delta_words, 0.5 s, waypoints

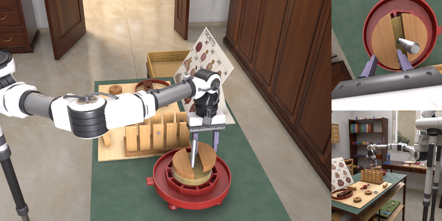R 137 716 847, 4 98 -18, -99 1 -16, 51. Base. Camera 858, 1 56 83, 100 -2 0

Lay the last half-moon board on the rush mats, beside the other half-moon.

R left 10 down 21 near 1 tipnear 2 ccw 1 close 10
